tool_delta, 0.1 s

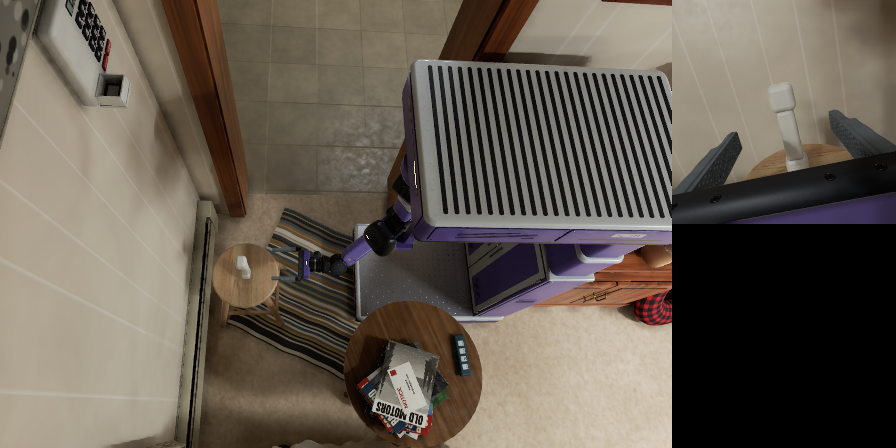R -86 1881 545, -100 0 -2, -2 0 100, 110. Camera 2499, 8 93 36, 100 -9 0

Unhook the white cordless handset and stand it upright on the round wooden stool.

done
